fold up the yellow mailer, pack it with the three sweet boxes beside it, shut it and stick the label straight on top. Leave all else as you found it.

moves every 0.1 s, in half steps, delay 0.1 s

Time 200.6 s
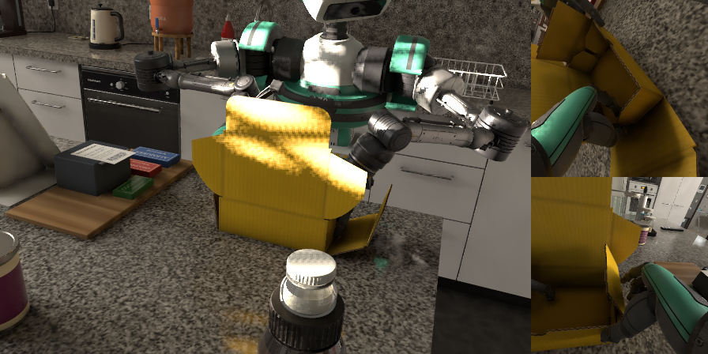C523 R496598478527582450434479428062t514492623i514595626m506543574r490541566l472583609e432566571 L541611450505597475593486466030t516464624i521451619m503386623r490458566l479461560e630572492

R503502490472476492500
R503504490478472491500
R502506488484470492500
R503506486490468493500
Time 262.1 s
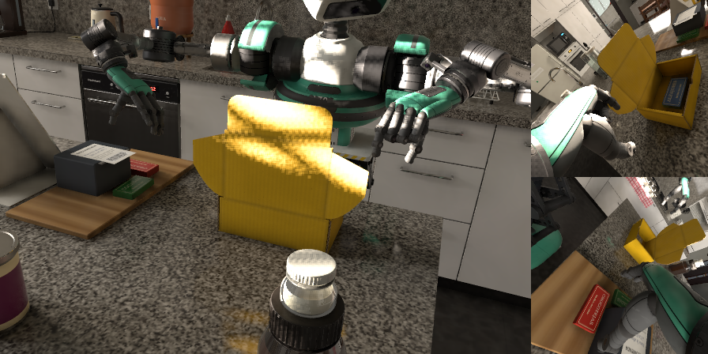C523 R433588518493598482593500464096t515481619i521609623m504613621r487614618l472610598e427555612 L564570450476597490587525542043t515493624i515414626m506456574r490460566l479461560e660550513

R497554501
R499558502
R502554501
R502546501
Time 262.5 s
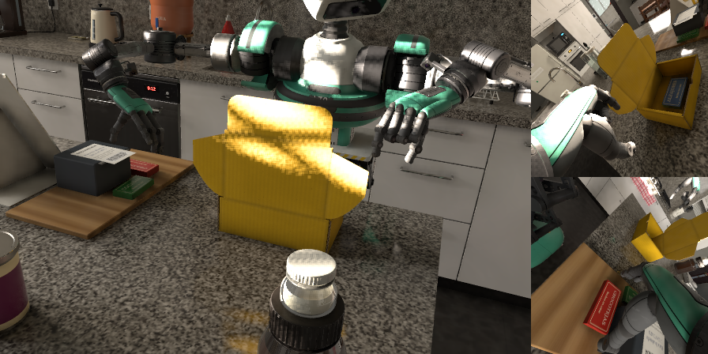C523 R432600518493598482593500464096t515481619i520609623m504613621r487614618l472611598e428556614 L564570450476597491587525542043t515493624i515414626m506456574r490460566l479461560e660550513

R500536500
R500528500
R500526500
R500518500
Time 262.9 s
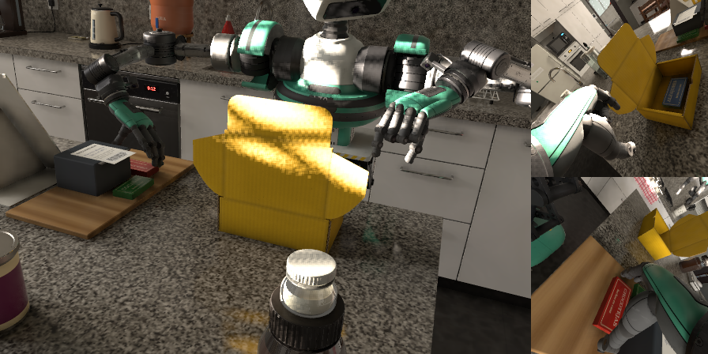C523 R432608518493598482593500464096t515481619i520609623m504613621r487614618l472611598e428556614 L564570450476597490587525542043t515493624i515414626m506456574r490460566l479461560e660550513

hold
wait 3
Rt500503502i501494502m500497502r500496502l500497502
R500500500t500504503i501492503m500495503r500494503l500495504
Rt500505503i501498501
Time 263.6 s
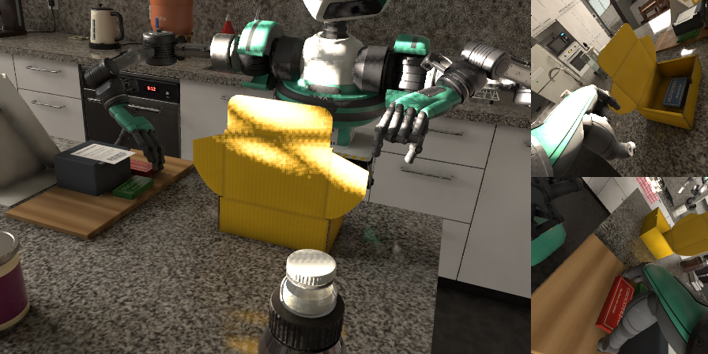C523 R432609518493598482593500464096t515481619i521607623m504613622r487613618l472610598e428557614 L564570450476597490587525542043t515493624i515414626m506456574r490460566l479461560e660550513

Rt500505502m500495502r500495502l500496503
Rt500507502i500503499m500495501r500496501l500495503
Rt500505502m500495501r500496501
Rr500494500
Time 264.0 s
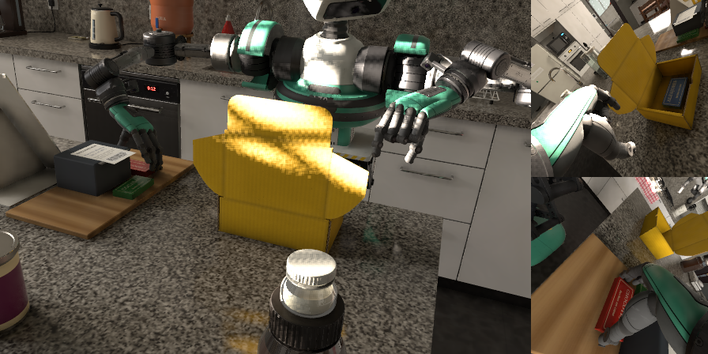C523 R432609518493598482593500464096t515488623i521605624m504606625r487606621l472604602e428557614 L564570450476597491587525542043t515493624i515414626m506456574r490460566l479461560e660550513

Rt500497499m500494500r500494500
Rr500495500
Rt500501500i500499500m499500500r500498500l500498501
Rt500508502i500497501m500502500l500497501
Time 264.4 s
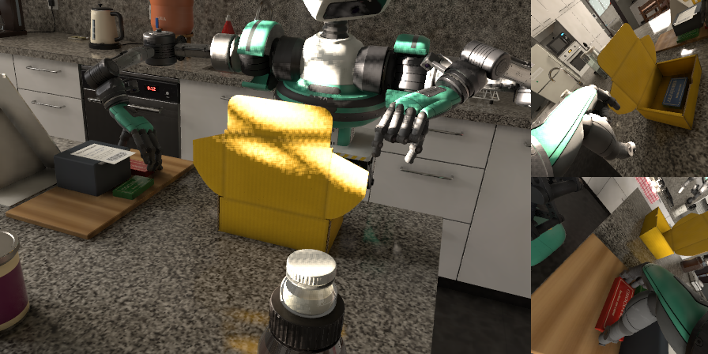C523 R432609518493598482593500464096t515487623i521605624m504601625r487600621l472602604e428557614 L564570450476597491587525542043t515493624i515414626m506456574r490460566l479461560e660550513

Rt500512504i500495502m500499501
Rt500512503i500495502
R500502500t500513503i500492502m500492500
Ri500492502r500496500l501497502
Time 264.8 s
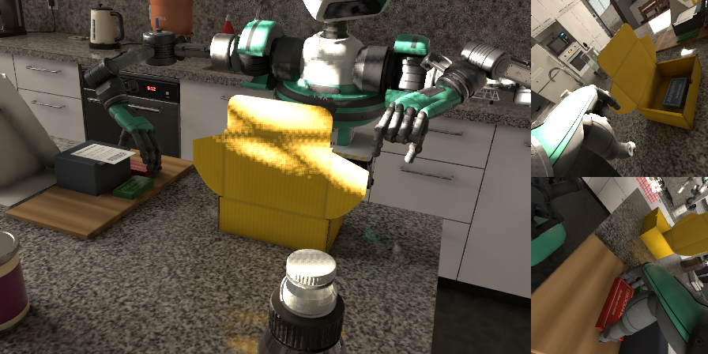C523 R432609518493598482593500464096t515491624i521603625m504602625r487599621l472599605e428557614 L564570450476597490587525542043t515493624i515414626m506456574r490460566l479461560e660550513

Rm500493500
R500504500
Rt500513503r500499500
hold
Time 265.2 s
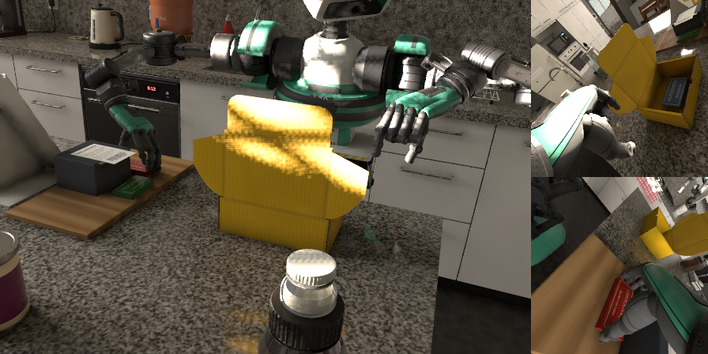C523 R432609518493598482593500464096t515490624i521601626m504601625r487596621l473596607e428557614 L564570450476597490587525542043t515493624i515414626m506456574r490460566l479461560e660550513

R500506500
hold
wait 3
R499486502
R499464502
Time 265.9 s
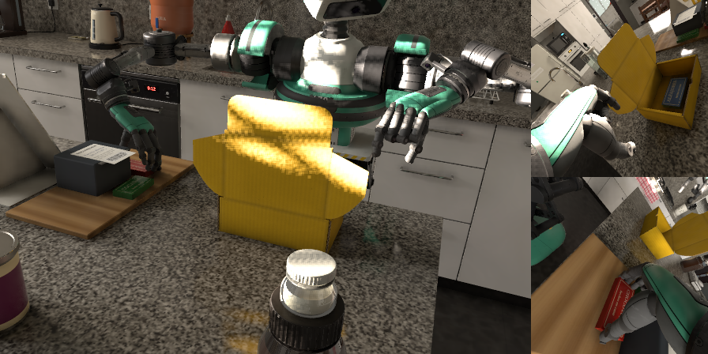C523 R433609518493598482593500464096t514490624i521601626m504601625r487596621l473596607e428557614 L564570450476597490587525542043t515493624i515414626m506456574r490460566l479461560e660550513

R498438499t502513503
R504420497
R523416487
R545422474
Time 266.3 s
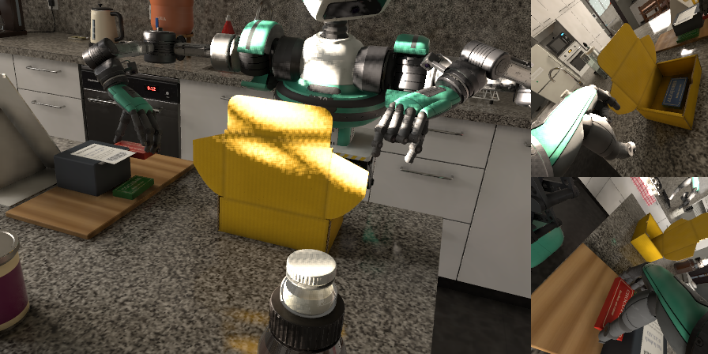C523 R433595518493598482593500464095t516491624i521601626m504601625r487595621l473596607e428556614 L564570450476597490587525542043t515493624i515414626m506456574r490460566l479461560e660550513

R572442456t499513503
R594462441e492504442
R607480434500498500500e494502429
R609490433e498502422
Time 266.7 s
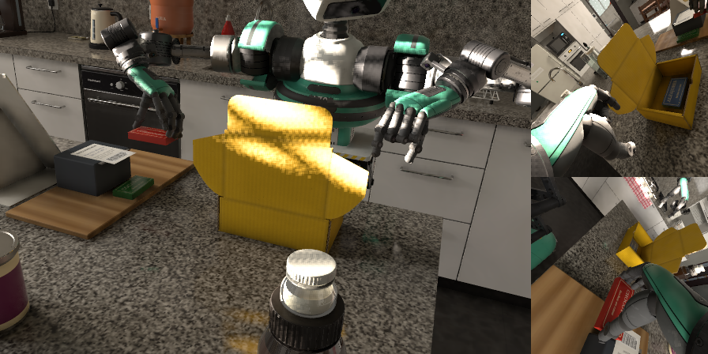C523 R450584508493598482593500464095t516491624i521601626m504601625r487595621l473596607e426556604 L564570450476597490587525542043t515493624i515414626m506456574r490460566l479461560e660550513

R608498435
R608502435
R608504435
R609502433499498497500e523502408
